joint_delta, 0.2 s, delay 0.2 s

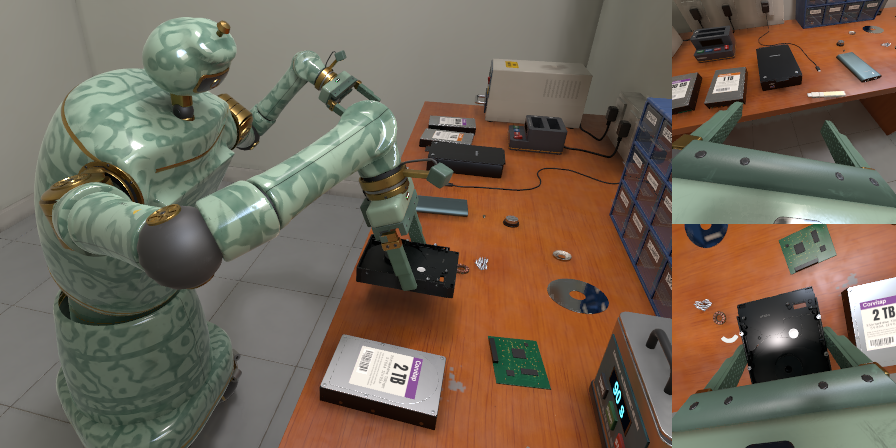R joints 134 33 -84 93 -134 112 23, 702 -159 91, 38 -1 -92, -2 -100 0, 101. L joints -6 54 82 126 -113 93 -50, 479 504 121, 86 -16 -49, -31 -92 -24, 110. Torso joints 22. Camera 747 -783 501, -23 84 -49, 96 26 1

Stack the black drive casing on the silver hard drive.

R498640497533521477411490 L500500500500499500500500
